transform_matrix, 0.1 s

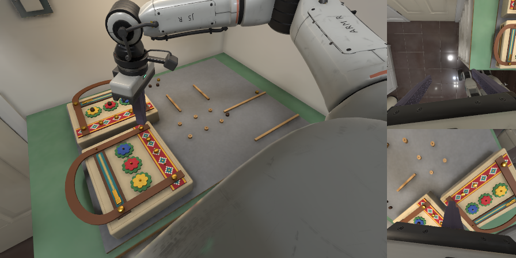R 510 -189 107, 9 6 -99, -57 82 0, 0. L 380 300 247, 0 0 -100, 0 -100 0, 128. Base. Head -41 48. Camera 129 -51 488, 50 -44 -75, -66 -75 0
right matrix: -0.814 -0.573 0.090 0.510 -0.570 0.819 0.062 -0.189 -0.109 0.000 -0.994 0.107; gripper: 0.000
left matrix: 1.000 0.000 0.000 0.380 0.000 -1.000 -0.001 0.300 0.000 0.001 -1.000 0.247; gripper: 0.128
base: 0.000 0.000 0.000
head: -0.724 0.842

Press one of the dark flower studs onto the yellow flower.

right matrix: -0.876 -0.476 0.078 0.496 -0.473 0.880 0.051 -0.234 -0.092 0.008 -0.996 0.103; gripper: 0.026
left matrix: 1.000 0.000 0.000 0.381 0.000 -1.000 0.000 0.300 0.000 0.000 -1.000 0.247
head: -0.722 0.841
